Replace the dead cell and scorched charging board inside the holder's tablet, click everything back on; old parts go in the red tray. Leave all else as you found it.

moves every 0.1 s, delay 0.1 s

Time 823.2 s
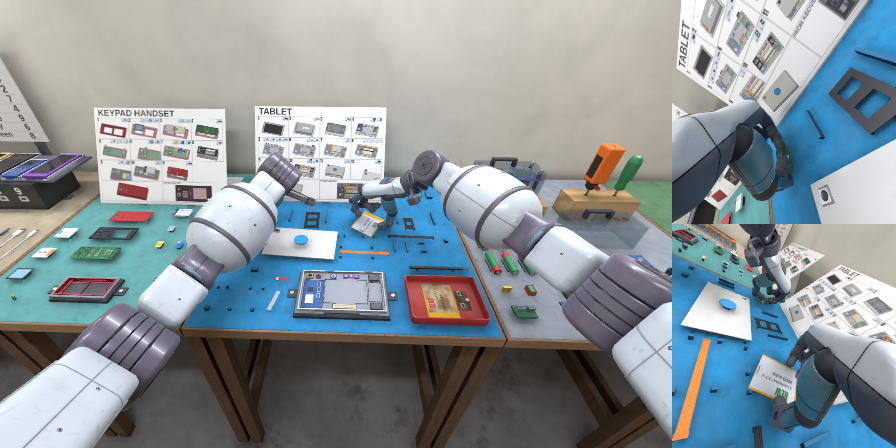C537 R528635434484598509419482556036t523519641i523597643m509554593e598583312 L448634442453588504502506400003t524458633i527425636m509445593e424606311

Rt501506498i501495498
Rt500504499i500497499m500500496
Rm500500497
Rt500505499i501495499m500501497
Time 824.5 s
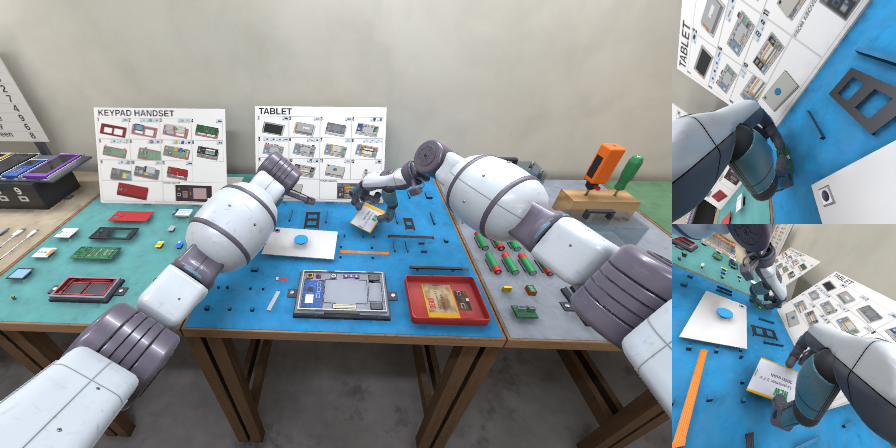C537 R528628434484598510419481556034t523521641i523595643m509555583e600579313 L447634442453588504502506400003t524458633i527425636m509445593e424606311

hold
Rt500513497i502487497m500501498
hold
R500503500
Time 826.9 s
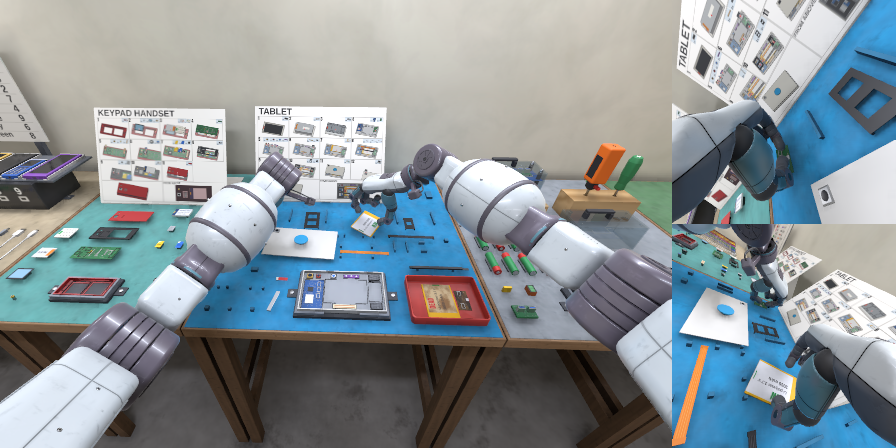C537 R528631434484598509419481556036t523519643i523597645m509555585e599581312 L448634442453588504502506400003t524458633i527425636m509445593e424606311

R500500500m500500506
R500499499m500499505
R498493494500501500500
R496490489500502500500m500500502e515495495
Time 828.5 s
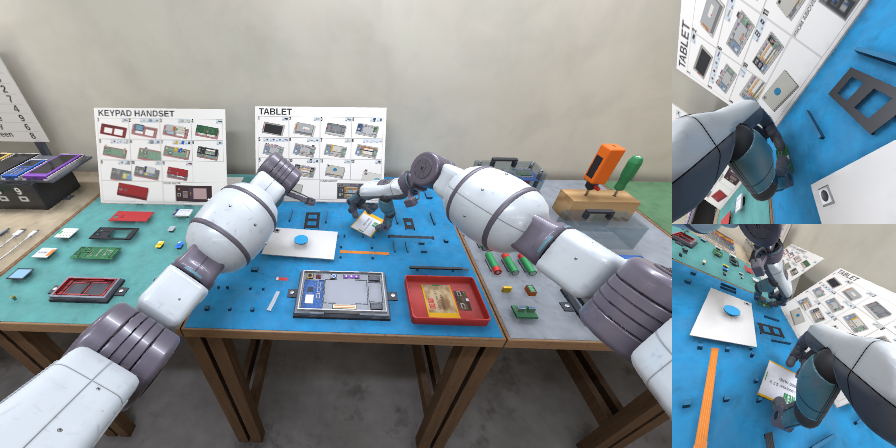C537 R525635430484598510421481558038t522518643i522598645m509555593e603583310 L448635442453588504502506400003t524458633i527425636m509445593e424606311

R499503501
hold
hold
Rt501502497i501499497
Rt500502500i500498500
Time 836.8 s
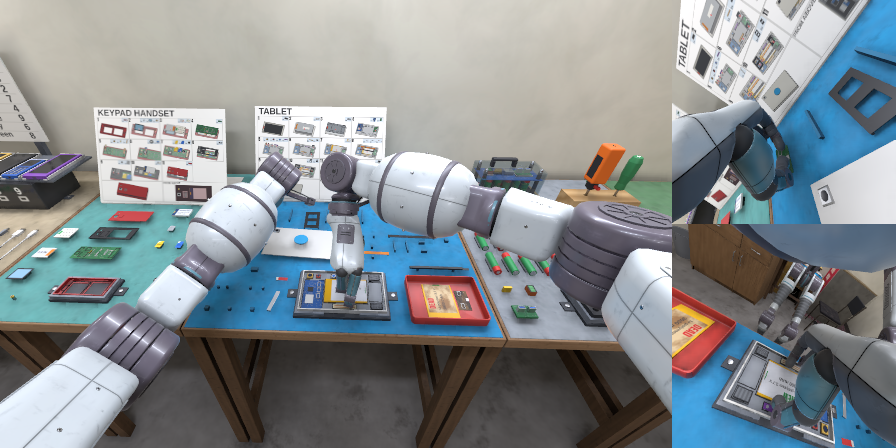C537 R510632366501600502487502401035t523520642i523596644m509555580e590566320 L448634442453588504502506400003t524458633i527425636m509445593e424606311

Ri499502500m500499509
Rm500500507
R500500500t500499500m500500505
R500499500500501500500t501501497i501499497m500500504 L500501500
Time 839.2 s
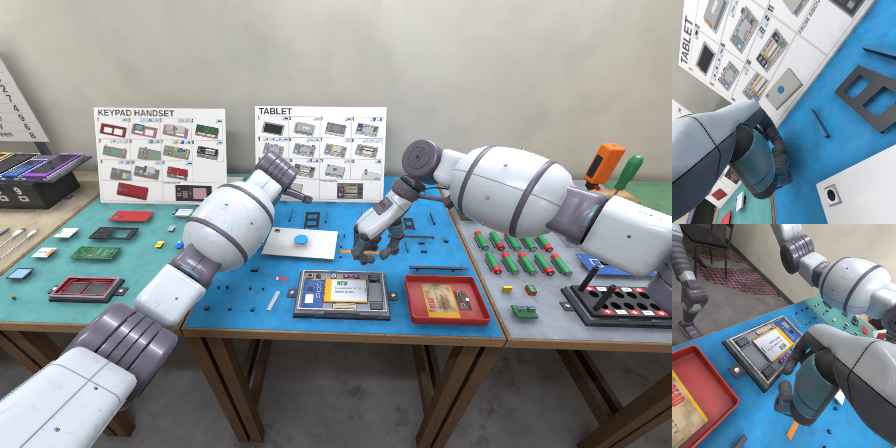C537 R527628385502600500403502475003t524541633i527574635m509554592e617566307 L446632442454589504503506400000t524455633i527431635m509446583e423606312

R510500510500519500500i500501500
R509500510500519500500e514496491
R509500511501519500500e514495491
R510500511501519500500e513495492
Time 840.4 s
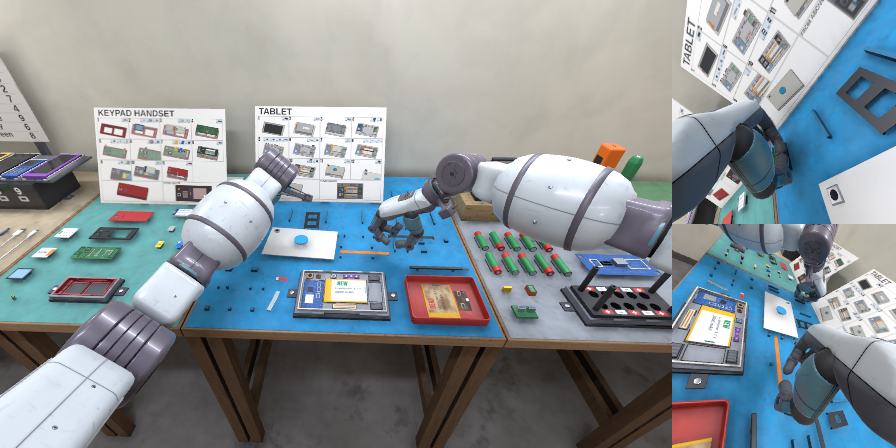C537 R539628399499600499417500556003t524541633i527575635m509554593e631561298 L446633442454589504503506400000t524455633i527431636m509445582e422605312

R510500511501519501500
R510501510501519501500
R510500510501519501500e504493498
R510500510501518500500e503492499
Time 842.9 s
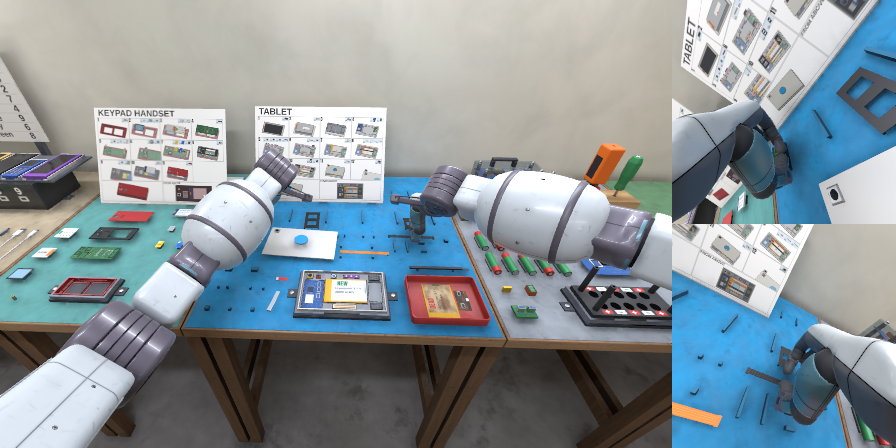C537 R557635418496600506519495598003t524541633i527575635m509554593e627564300 L446632442454589504503506400000t524455633i527431636m509445582e422605312

L523487478500500497500
L532496469500500496500t501497498
L537500465500500495500t501496498i501503498
L538500464499500495500t501495498i501504498m500500498
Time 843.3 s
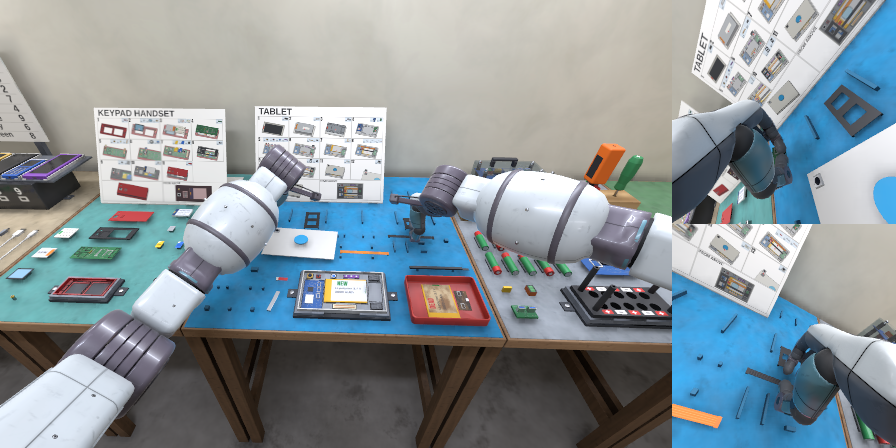C537 R557635418496600506520495598003t524541633i527575635m509554593e627565300 L455628434458590505503507400000t524455633i527431636m509445582e422609309

L539500463499499496500
L539500463499499496500t501494497i501505497m500499497e509516490
Re501496501 L539500464499500495500i501506497e509515490
L538500464499500495500e512515490
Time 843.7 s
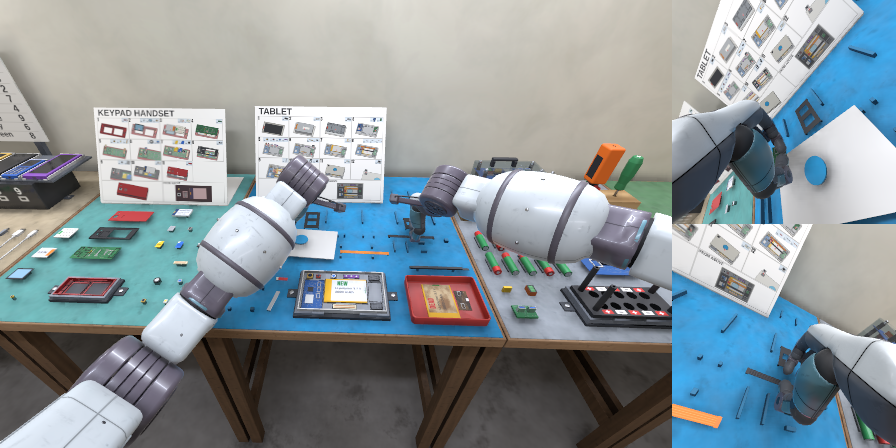C537 R557635418496600506520495598003t524541633i527575635m509554593e627564300 L471628418464593505503507400000t524455633i528431636m509445580e425617303

L538500463499500495500t501493497e515515489
L539500463499499495500e516515490
L539500464499499495500
L539500464499500496500
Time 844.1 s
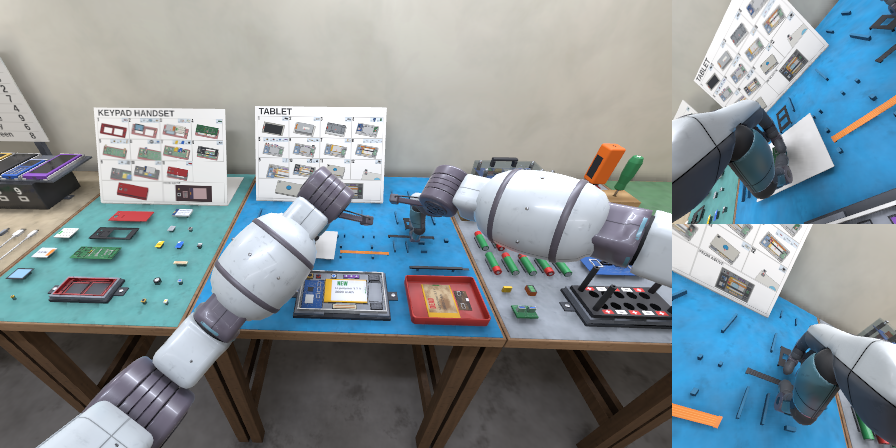C537 R557635418496600506520495598003t524541633i527575635m509554593e627563301 L487628403471596505504506400000t524455633i528431636m509444579e430624298

L539500464499500496500
L539500463499500495500
L538500463499500495500
L538500464499500496500
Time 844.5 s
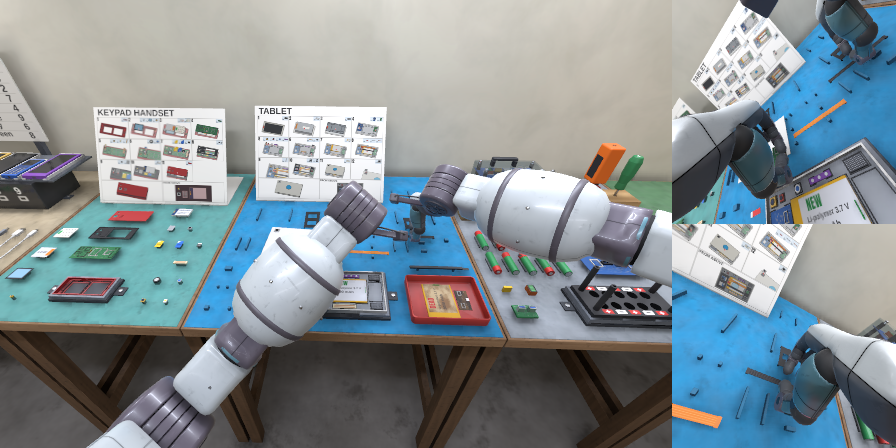C537 R557635418496600506520495598003t524541633i527575635m509554593e627563301 L504628387478597504504506400000t524455633i528431636m509444579e438630293

L537501465499500496500e520509489
L536500466500500496500t501494497e519508489
L529501472500500496500t501495498i501505498e517508490
L522505479499500497500t501497499i500503499e514508491
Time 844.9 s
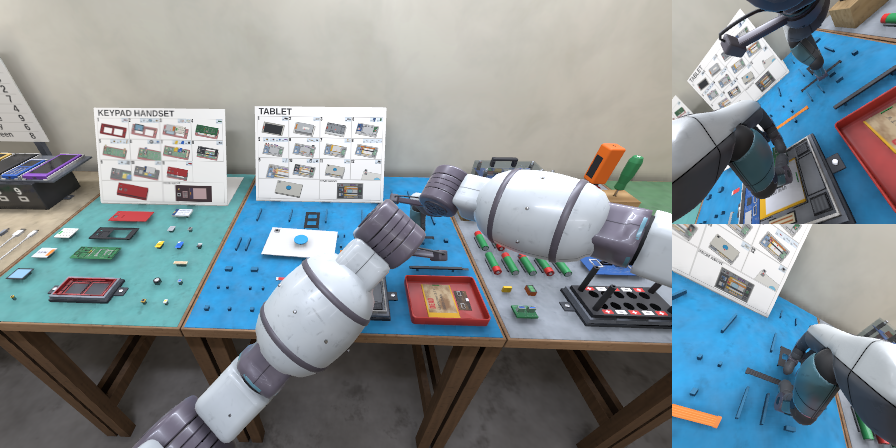C537 R557635418496600506520495598003t524541633i527575635m509554593e627563301 L521628370485599505504506400000t524455633i528431636m509444579e449636287

L512511489i500503498m500501501e506507492
L505515496m500501502
L500511500m500501503
L500504500
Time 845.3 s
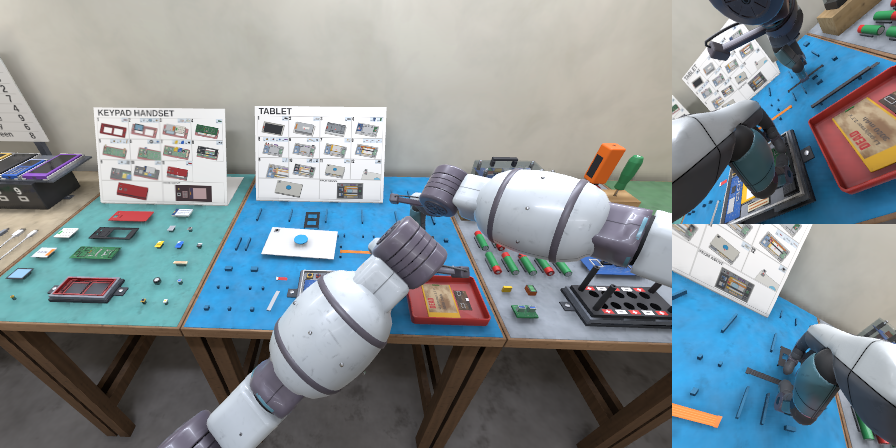C537 R557635418496600506520495598003t524541633i527575635m509554593e627563301 L526632366487599504504505400000t524455634i527432636m509445580e450638285

hold
hold
L499500500500499498500
L498500500500499496500
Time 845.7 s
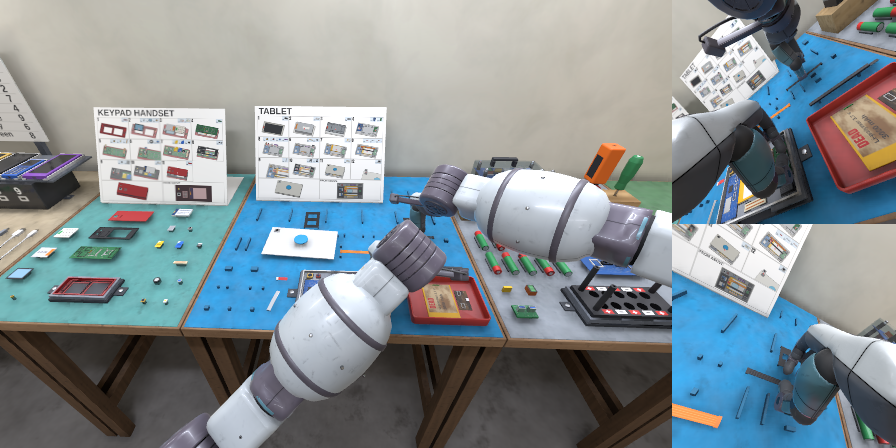C537 R557635418496600506520495598003t524541633i527575635m509554593e627563301 L526633366487599504504505400000t525455634i527432635m509445582e450638284

L498500500500499495500
L498500500500499495500
L499500500500499495500
L499500500500500496500
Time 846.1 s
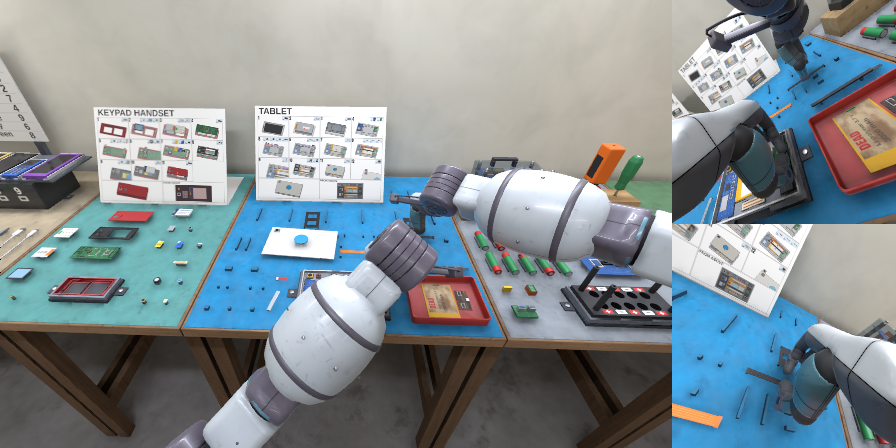C537 R557635418496600506520495598003t524541633i527575635m509554593e627563301 L525633366493600504506504400000t525455634i527432635m509445582e450640282

L499502499500500497500
L499504499500500498500
hold
hold
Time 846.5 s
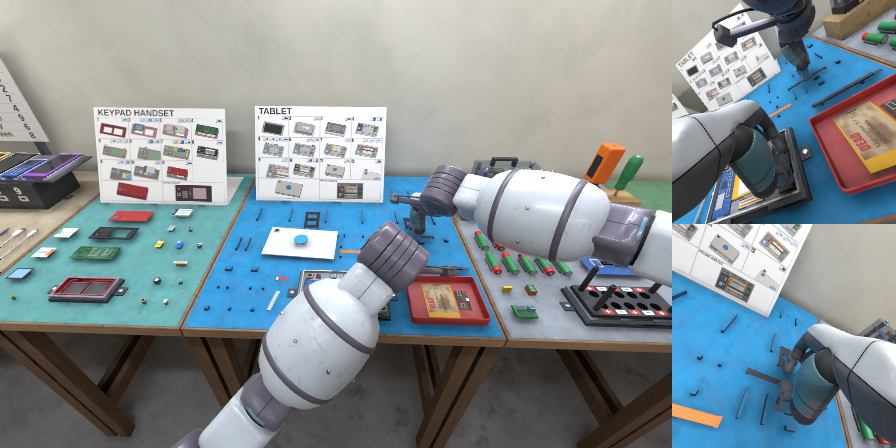C537 R557635418496600506520495598003t524541633i527575635m509554593e627563301 L525634365498600503507503400000t525455634i527432635m509445582e449642279

hold
hold
L499500501499499500500
L499501501
L500501500499499501500
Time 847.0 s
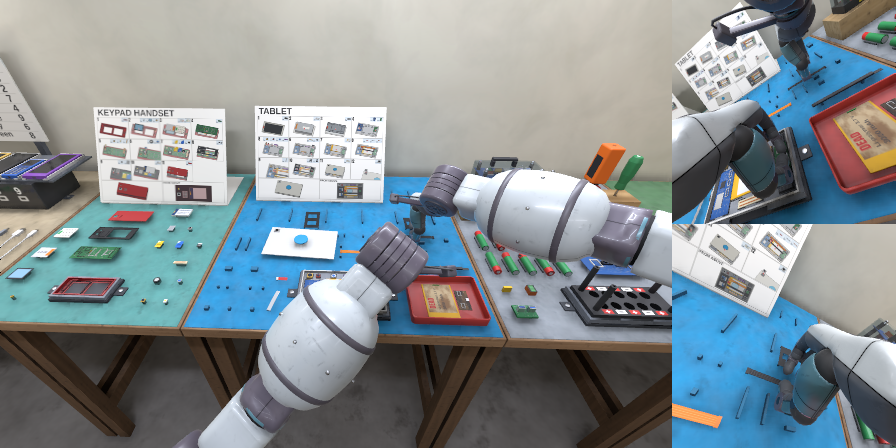C537 R557635418496600506520495598003t524541633i527575635m509554593e627563301 L525634366498600503507503400000t525455634i527432635m509445582e449641280

L500501500
L500501500
L500502500
L500503500
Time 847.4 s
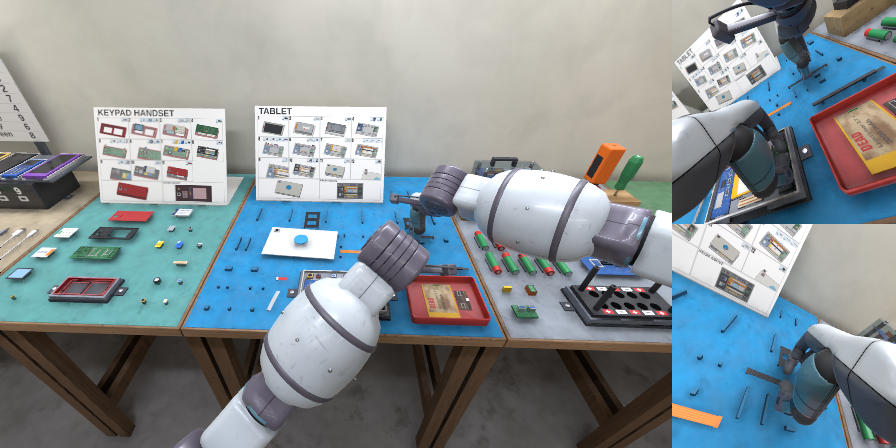C537 R557635418496600506520495598003t524541633i527575635m509554593e627563301 L525635366497600502508502400000t525454634i527432635m509445582e449641280

L500503501t499497498i500502499m500500501
Lt500496498i501503499
L500502500t500495497m500500499
L500502499t500494497i501504499m500499497
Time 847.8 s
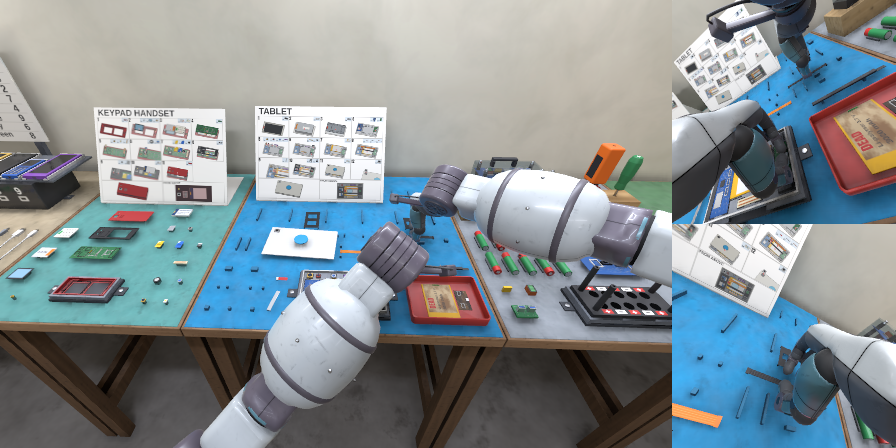C537 R557635418496600506520495598003t524541633i527575635m509554593e627563301 L525635366497600502508502400000t525455633i528432635m509445583e449641280

L501502499
L501502500t500493497i500505498m500499498
Lm500500499
L499502500m500500499
hold
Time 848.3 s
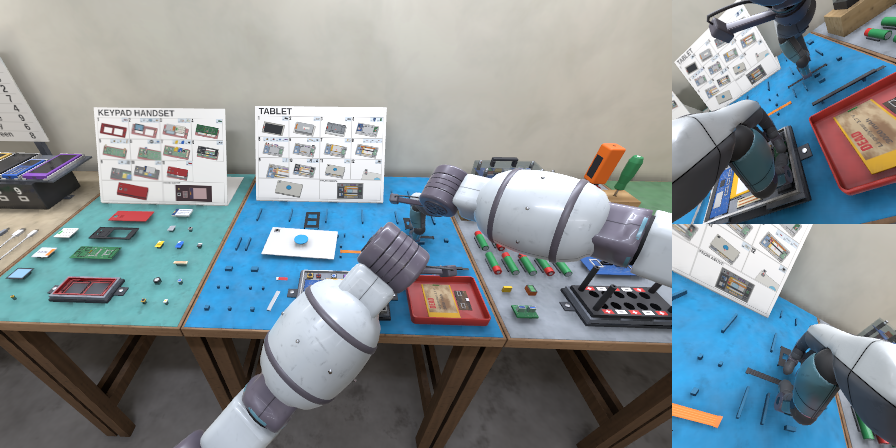C537 R557635418496600506520495598003t524541633i527575635m509554593e627563301 L525635366497600502508502400000t524454634i527432635m509444579e449642280

L500502500
hold
hold
hold
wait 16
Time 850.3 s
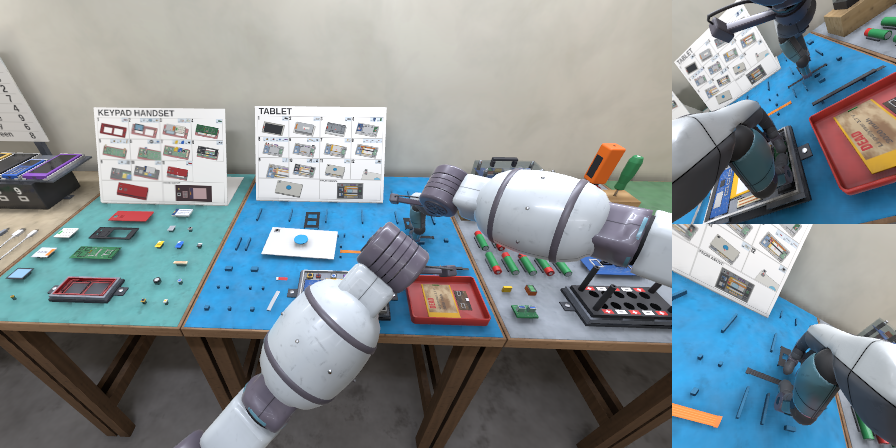C537 R557635418496600506520495598003t524541633i527575635m509554593e627563301 L525635366497600502508502400000t524454634i527432635m509444579e449642279

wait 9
Lt500493496
Lt500497498i500502499
L500501500t500501500i500500501
Li500499500
Lt500501500
Lt500502500i500498500
Lt500503500i499497500
Lt500506500i499494500
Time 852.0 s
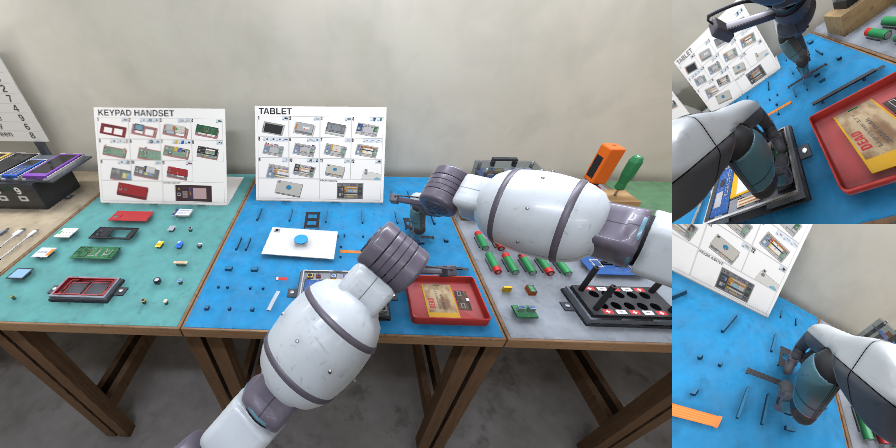C537 R557635418496600506520495598003t524541633i527575635m509554593e627563301 L525635366497600502508502400000t524456633i528431635m509444579e449642279

Li499494500
Lt500505501i499495501
Li499497501
L500499500
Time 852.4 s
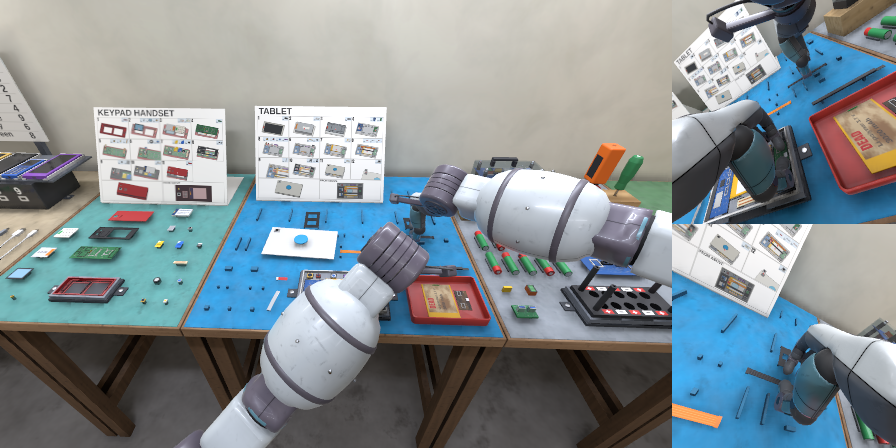C537 R557635418496600506520495598003t524541633i527575635m509554593e627563301 L525635366497600502508502400005t524460633i527426634m509444579e449641279

L500496500499500500500
L500492501t501500500i500500501
L500489501t500497499i500501500m500501506
L500492500m500502509
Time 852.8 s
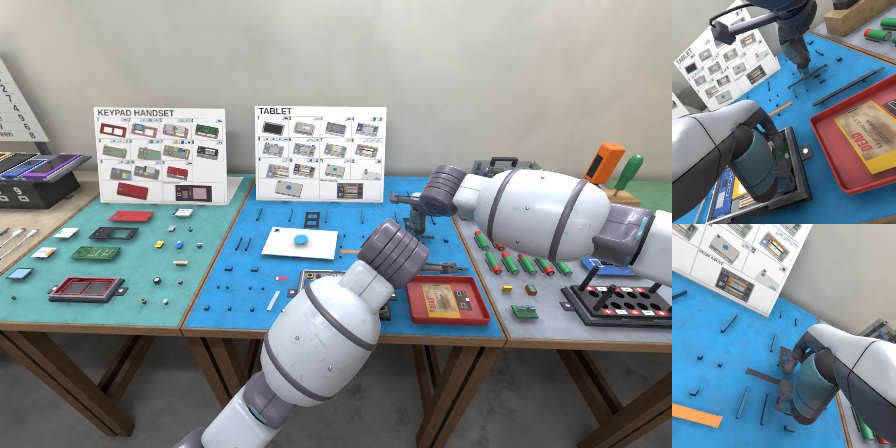C537 R557635418496600506520495598003t524541633i527575635m509554593e627563301 L525633366497600501508501400007t524462634i526424636m509444579e450641280

Lm500502509
L500499500m500500507
L500500500t500499500m500499505
Lt500501500m500499504
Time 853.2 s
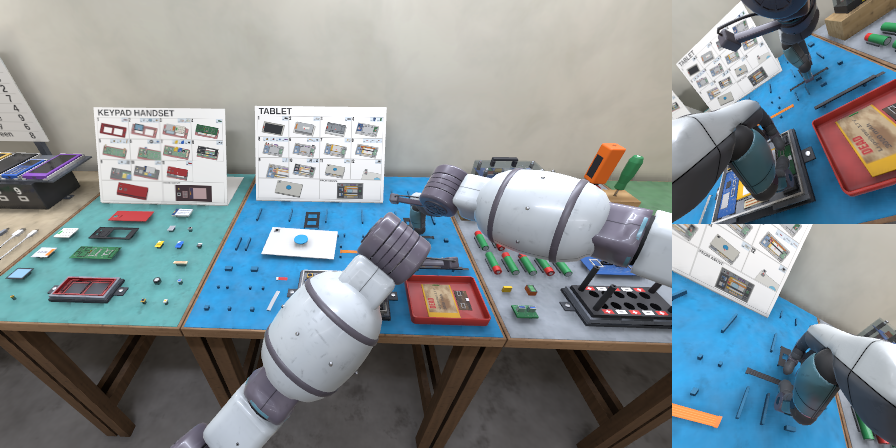C537 R557635418496600506520495598003t524541633i527575635m509554593e627563301 L525631366497600501508501400003t524459633i526425635m509446589e451640281

L496497501t500500499i500501500
L488490502t500498499i500503499m499500500e491496505
L475490505501500500500t500498500i500501500m500500501e478495506
L462495508501499500500t500498500i500502499m499500500e455490511
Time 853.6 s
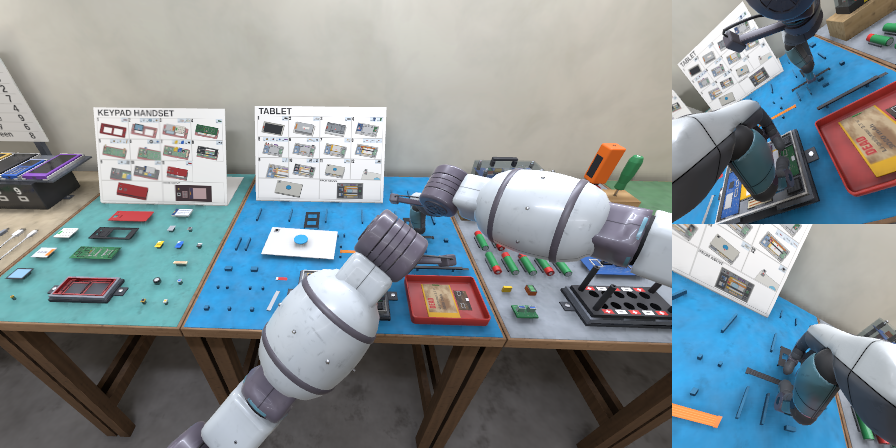C537 R557635418496600506520495598003t524541633i527575635m509554593e627563301 L521629366497600502508502400002t524459632i527426635m509446592e446639283

L454499510t500500501i500499500m500500501e439484513
L451499511500499499500e443487506
L451500510500499498500e456495495
L452501510e463499490
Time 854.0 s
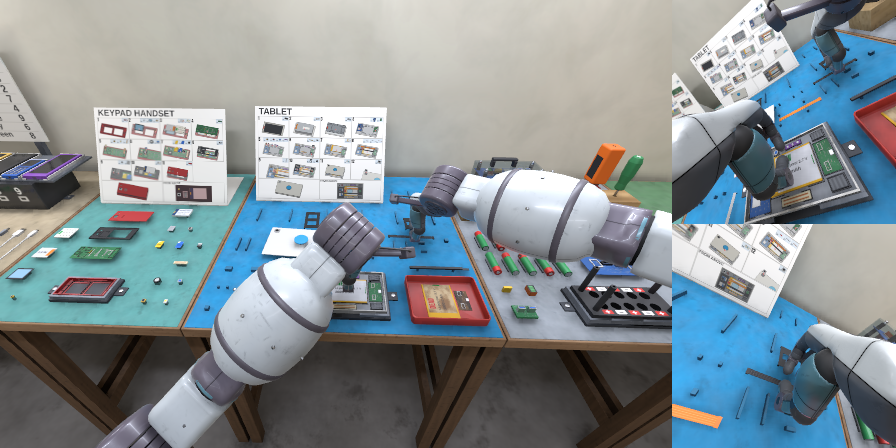C537 R557635418496600506520495598003t524541633i527575635m509554593e628563300 L505628370497600503509503400001t524458633i527426635m508446593e428635286

L452499510501499499500e465498489
L451500510501498500500e466497488
L451501510
L453500510501499500500
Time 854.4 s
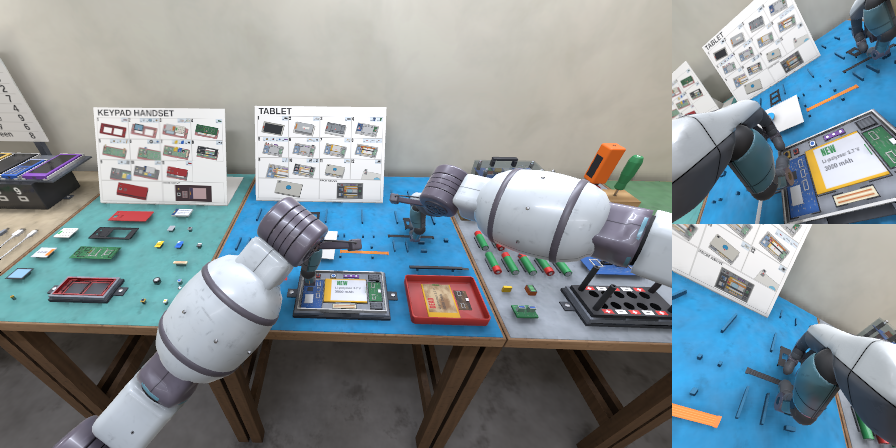C537 R557635418496600506520495598003t524541633i527575635m509554593e627563301 L484628374499600503511504401002t524458633i527426635m508446593e413634281

L460502508501499499500
L470506506
L482511504
L493517502
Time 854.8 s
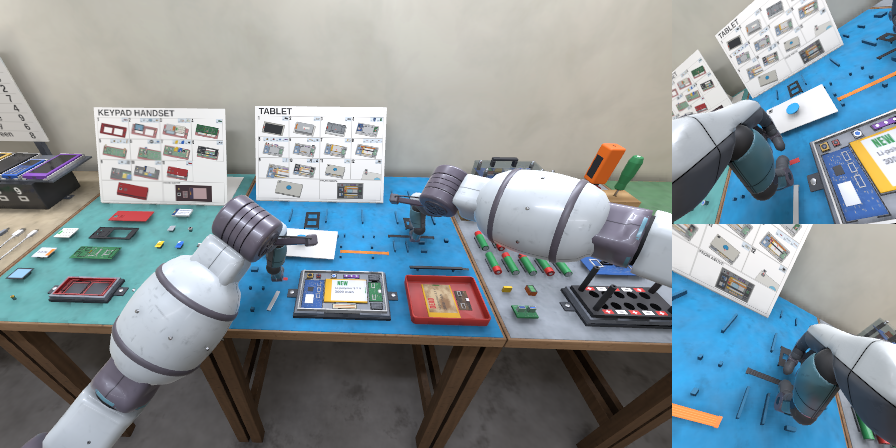C537 R557635418496600506520495598003t524541633i527575635m509554593e627563301 L467630378500600504512504401002t524458633i527426635m508446593e401633275

L498516500
hold
hold
hold
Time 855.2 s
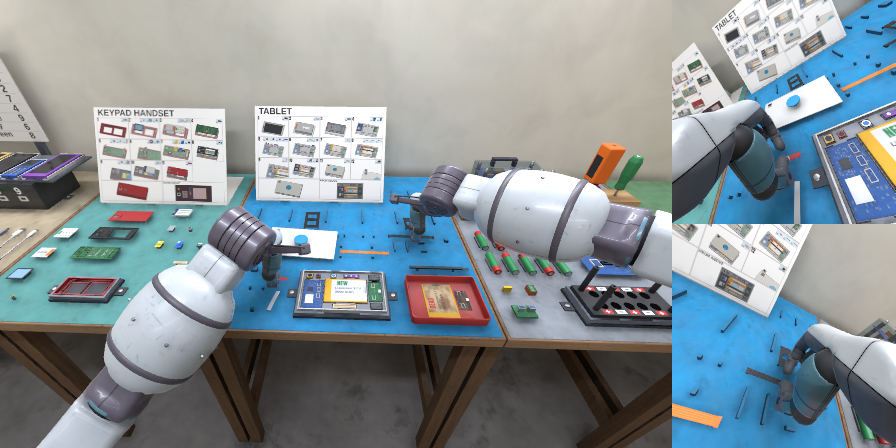C537 R557635418496600506520495598003t524541633i527575635m509554593e627563300 L466635379500600504512504401002t524458633i527426635m508446593e401634273

hold
L501505500
L501509500500499500500
L500510499
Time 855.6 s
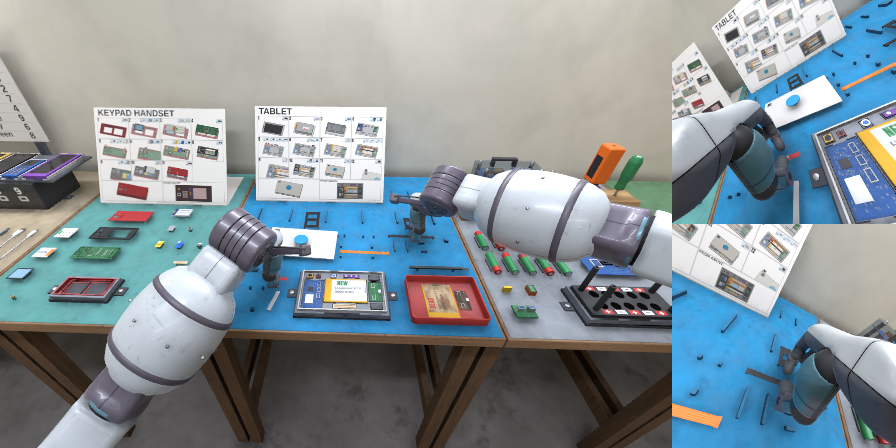C537 R557635418496600506520495598003t524541633i527575635m509554593e627563301 L466636379499600504513504401002t524458633i527426635m508446593e401635272

L500507500
L500504500
hold
hold
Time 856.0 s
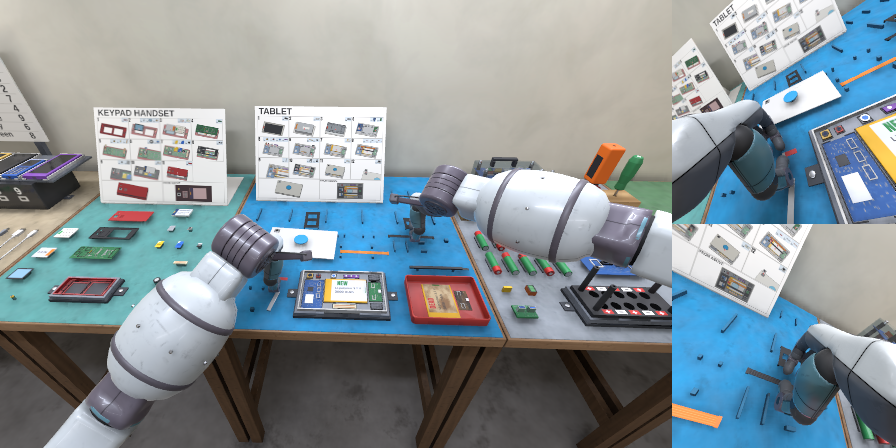C537 R557635418496600506520495598003t524541633i527575635m509554593e627563301 L466638378499600504513504401002t524458633i527426635m508446593e401636271

Lt500496500i500503500
Lt500495500i500504500
Lt500495500i501504500
Lt500496500i501505500
Lt500497500i501505500
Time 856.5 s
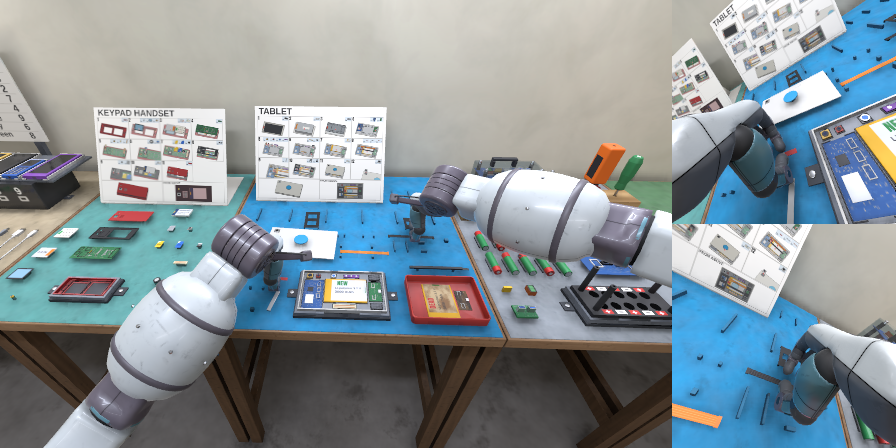C537 R557635418496600506520495598003t524541633i527575635m509554593e627563301 L466638378499600504513504401000t524454633i527429635m508446593e401636271

Lt500501499i500501499
Lt500498498i500502498m500500498
Lt501496497i501504497m500501496
L500499500t501495497
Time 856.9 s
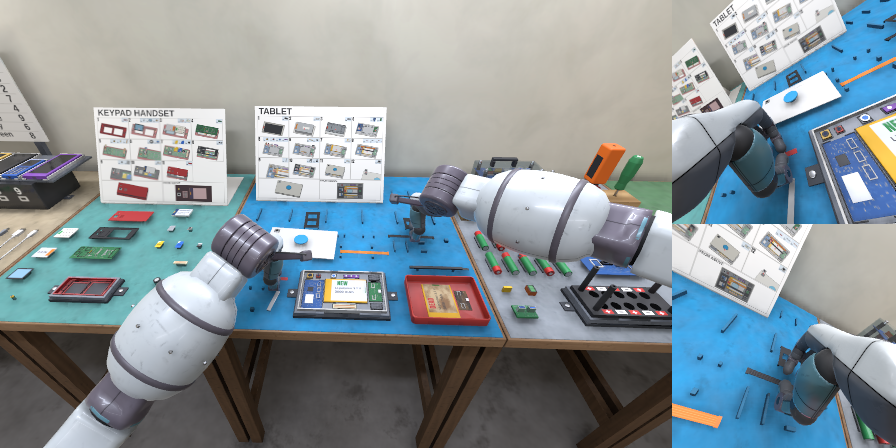C537 R557635418496600506520495598003t524541633i527575635m509554593e627563301 L466638378499600504513504401000t524454633i527430635m508446593e401636271

L500497500t501494497i501505498m500500496e497497503
L500494500m500500496
L500493500m500500496
L501492500m500500496
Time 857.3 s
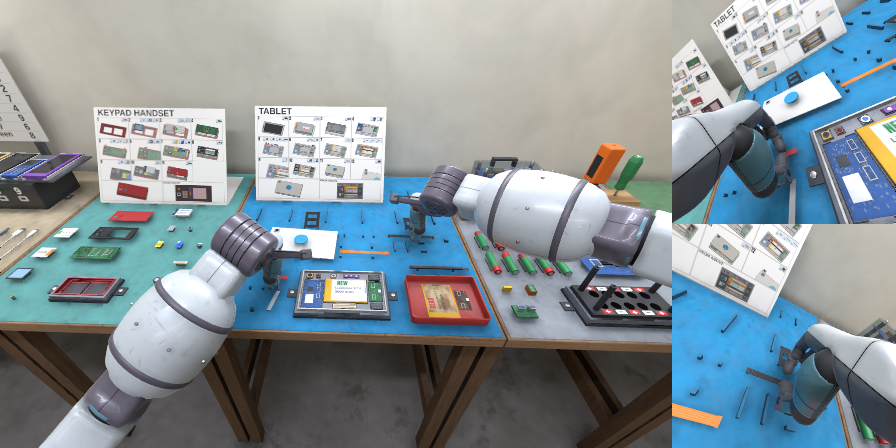C537 R557635418496600506520495598003t524541633i527575635m509554593e627563301 L466637378499600504513504401000t524454633i528430635m509446587e400635272

L500489500
L500490500m500500496
hold
Lm500500496
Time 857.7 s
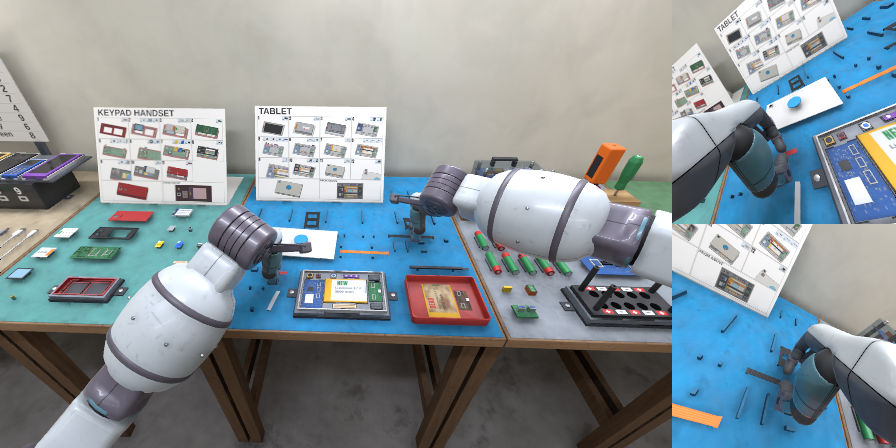C537 R557635418496600506520495598003t524541633i527575635m509554593e627563301 L466633378500600505513505401000t524453633i528430636m509446583e401634274

hold
Lm500499498
L502495499
L506486498
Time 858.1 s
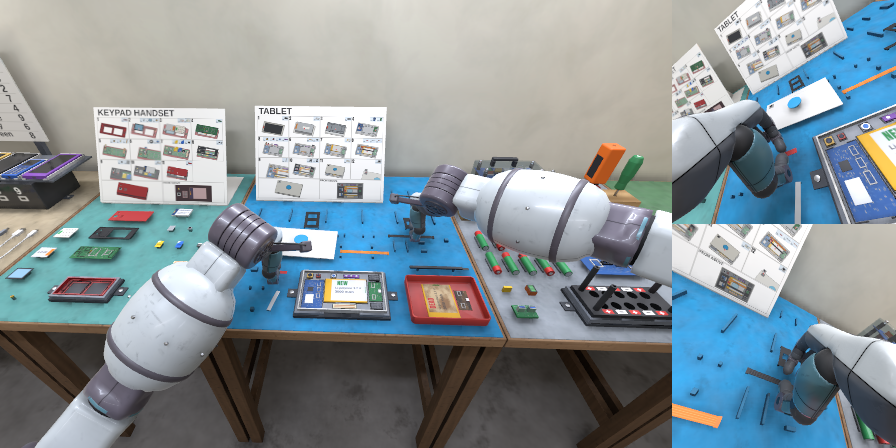C537 R557635418496600506520495598003t524541633i527575635m509554593e627563301 L466633378499600504513504401000t524453633i528430636m509445579e401633274

L516484493501502499500
L531491486502503498500
L541499481503503497500
L543501480503503497500e518510497
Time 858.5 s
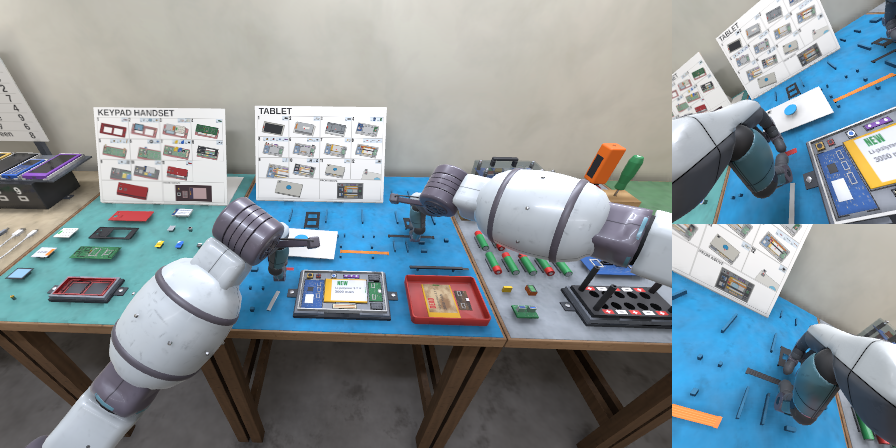C537 R557635418496600506520495598003t524541633i527575635m509554593e627563300 L473628375501600506511506401000t524453633i528430636m509445579e404634276

L538501483503503498500
L529503487502503498500
L519508492
L509513496501501499500
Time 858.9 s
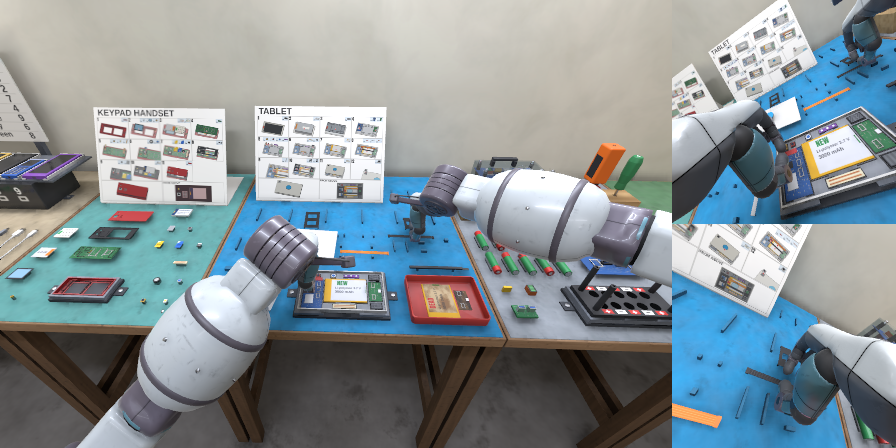C537 R557635418496600506520495598003t524541633i527575635m509554593e627563301 L489628368505599510507510401000t524453633i528430636m509445579e411638275

L502513499
L499508500
hold
hold
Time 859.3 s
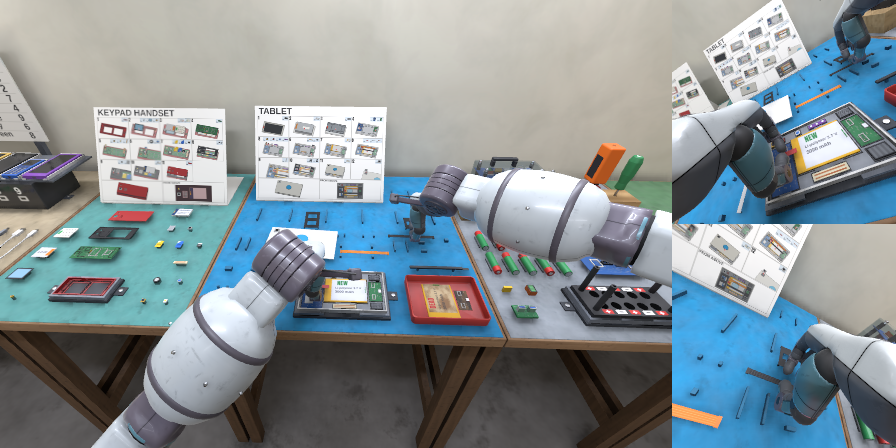C537 R557635418496600506520495598003t524541633i527575635m509554593e627563301 L491633367506599511506511401000t524453633i528430636m509445579e412640272

hold
L500501499
L500503499501500499500
L500504500
L500504500501500499500
L500504500
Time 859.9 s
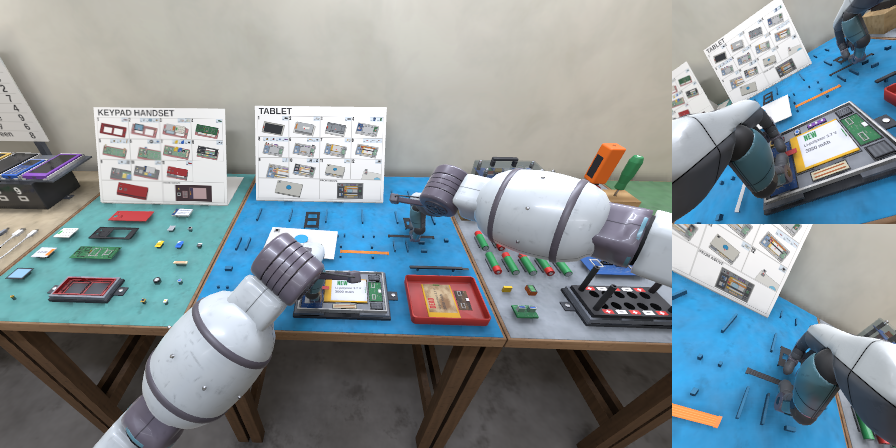C537 R557635418496600506520495598003t524541633i527575635m509554593e627563301 L491634367506599512506511401000t524453633i528430636m509445579e411640271

L500504500
hold
L500502500t500497500m500499500
Lt500499500i500502499
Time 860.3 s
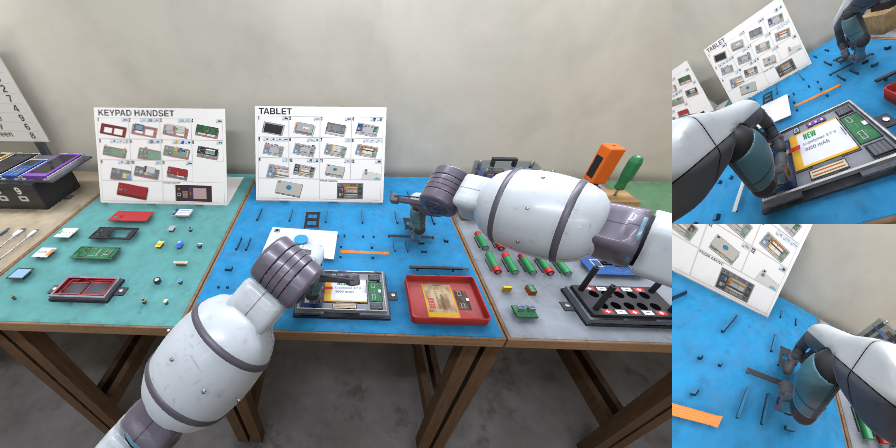C537 R557635418496600506520495598003t524541633i527575635m509554593e627563301 L491635367507599513506512401000t524452632i528431636m509445579e411641270

Lt500501501i500499500m500501500
Lt500501500m500501500
Lt500502500
Lt500503501i500498500
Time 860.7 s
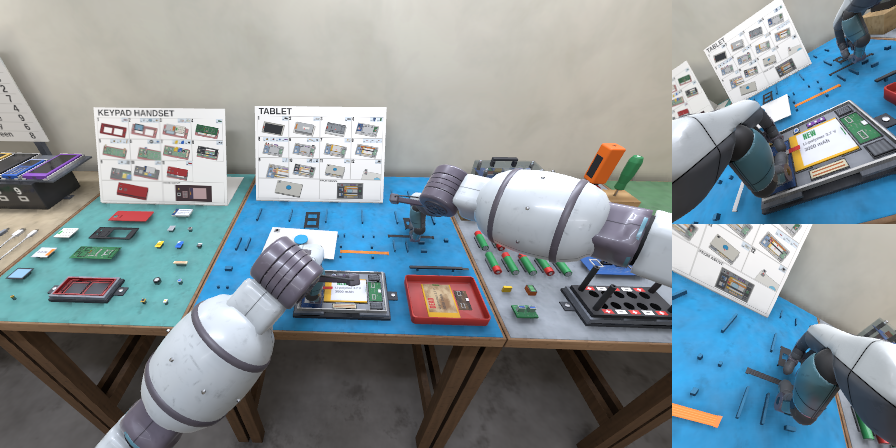C537 R557635418496600506520495598003t524541633i527575635m509554593e627563301 L491635367507599512507512401000t524452632i528430636m509445579e411641270

Lt500505501i500496500
Lt500506501i499495500
Lt500506501
Lt500506502i500499500
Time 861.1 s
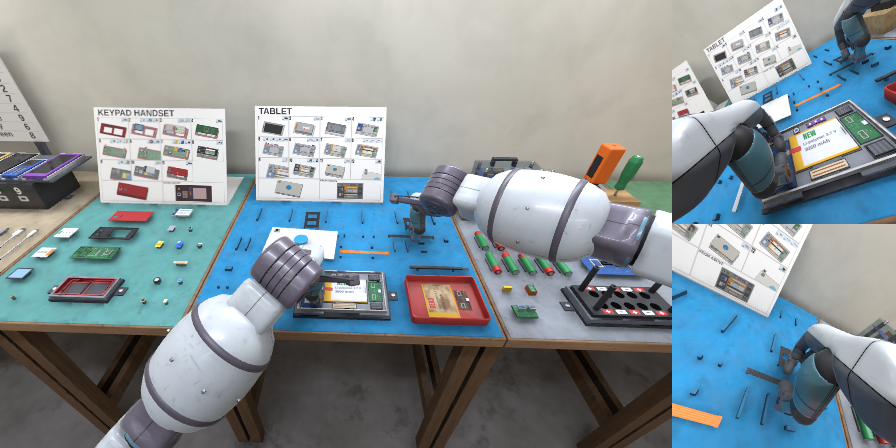C537 R557635418496600506520495598003t524541633i527575635m509554593e627563301 L491635367507599512507512401000t525454631i528427635m509445579e411641270

L500501500499500501500t500505502
L502497500495500504500
L503493500492500507500
L502493500494499506500m500500502
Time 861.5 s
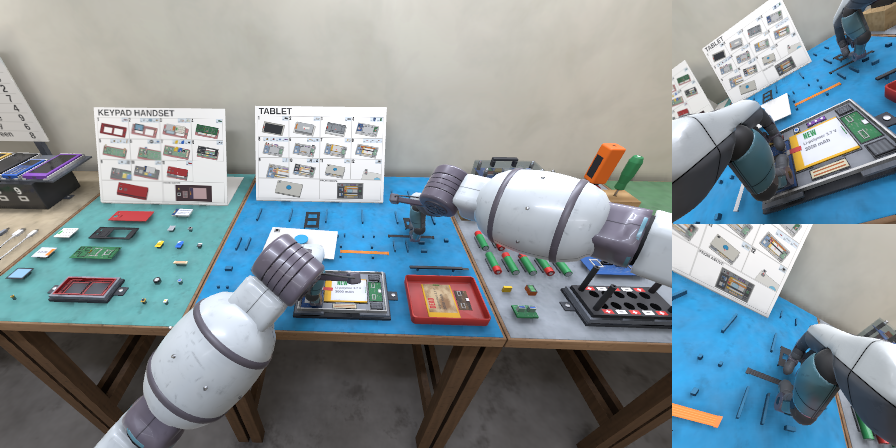C537 R557635418496600506520495598003t524541633i527575635m509554593e627563301 L491635367505599510506509401002t525458632i527426635m509445579e412640272

Lt499498500i499500500m500500507
L500499500m500501510
Li500501500m500500512
Lt500495500i500505500
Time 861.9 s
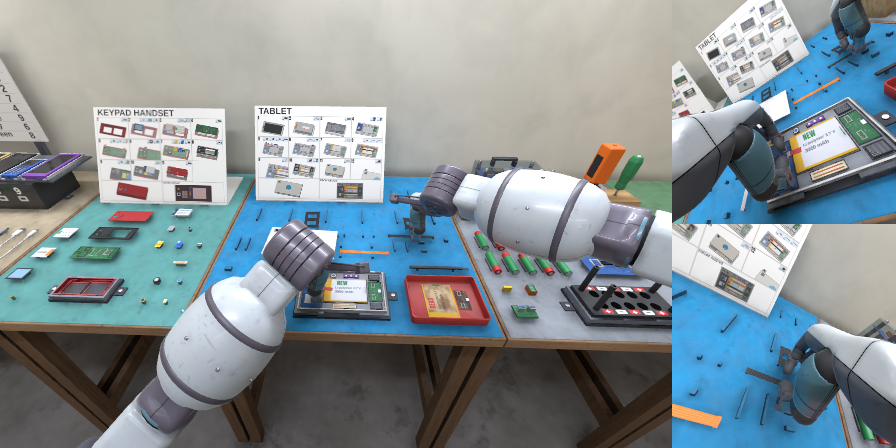C537 R557635418496600506520495598003t524541633i527575635m509554593e627563301 L491633367500600504507504400002t524458633i527426635m509446585e415638276

hold
Li500505500
Lt500497500i500505500
Lt500497500i501505500
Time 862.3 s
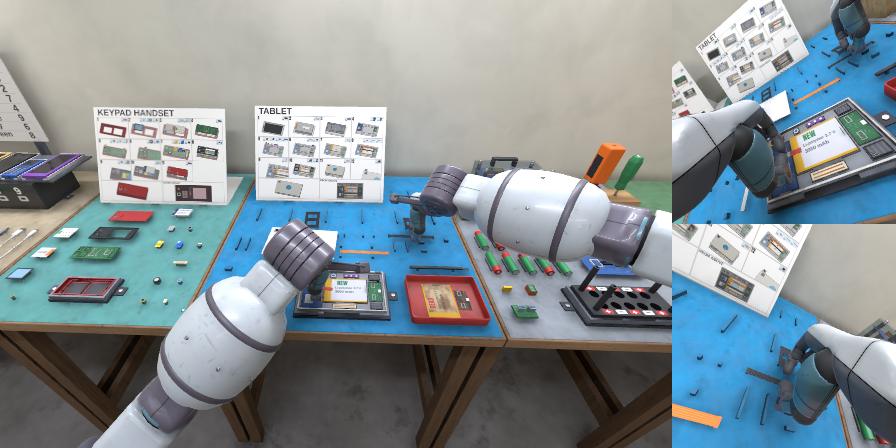C537 R557635418496600506520495598003t524541633i527575635m509554593e627563300 L491633367500600504507504400000t524454633i527430635m509446593e415638276

L500501500t500497500
L500503500t500496500
L500504500t500500499
L500505500t500499499i500503499m500500497
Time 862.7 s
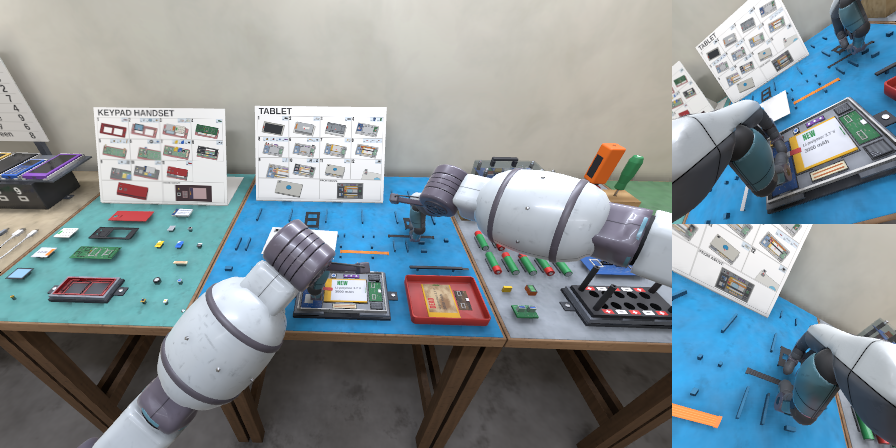C537 R557635418496600506520495598003t524541633i527575635m509554593e627563301 L491634367500600504507504400000t524451633i528434636m509446593e415638276

L500506500m500501496
L500507500
L500508499m500500496
R500501500 L500510499
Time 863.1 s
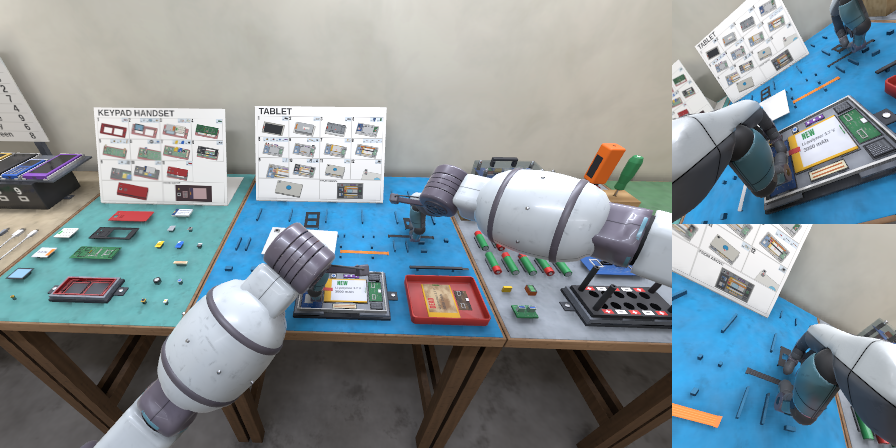C537 R557635418496600506520495598003t524541633i527575635m509554593e627563301 L491635367500600505507505400000t524452633i528436634m509446589e415639276

L500512499t501496499i501503500m500499497
L500512499t501494498i501504499m500500496
L500511499
L501507499499501501500m500500496
